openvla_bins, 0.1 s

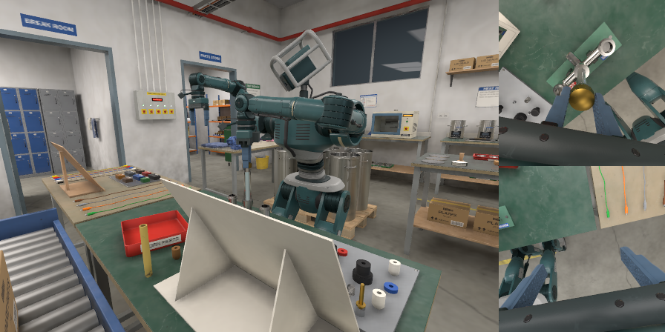R -250 -214 1199, 2 98 20, -72 -13 68, 110. L -9 -9 853, 1 98 21, 19 -21 96, 34. Base. Camera 395, -2 -98 -20

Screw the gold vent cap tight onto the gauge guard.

128 128 128 128 128 128 255 128 128 128 128 132 128 53 128 128 128
